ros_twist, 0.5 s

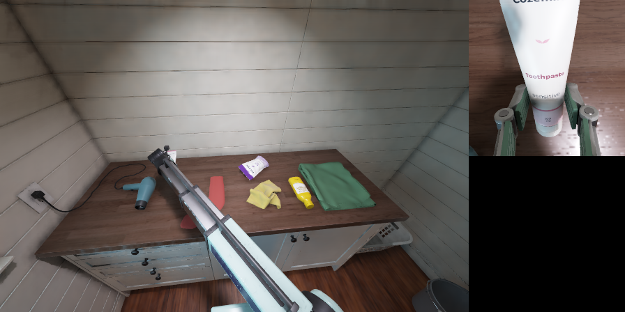R 827 477 72, 58 1 -81, 3 -100 1, 41. Base. Head -6 37. Camera 42 161 734, 79 -8 -60, -10 -99 0

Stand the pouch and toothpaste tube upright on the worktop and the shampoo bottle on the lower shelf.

twist: {linear: {x: -0.010, y: -0.002, z: 0.006}, angular: {x: 0.00, y: -0.70, z: -0.04}}
gripper: {position: 0.031}
cmd_vel: {linear: {x: 0.000, y: 0.000}, angular: {z: 0.000}}
head: {pan: 0.00, tilt: 0.00}
